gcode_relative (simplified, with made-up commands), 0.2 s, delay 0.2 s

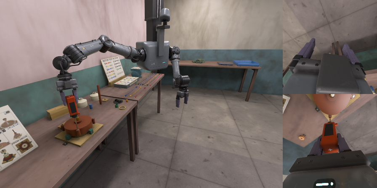R 372 -842 1070, 24 -2 -97, -12 99 -5, 47. L 462 -47 868, 0 0 -100, 7 -100 0, 94. Base. Camera 1132 -845 1374, -79 48 -38, 53 85 -3

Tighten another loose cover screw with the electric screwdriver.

T1 G91 G1 X1.2 Y0.5 Z9.0 A0.0 B0.0 C0.0 S36.1
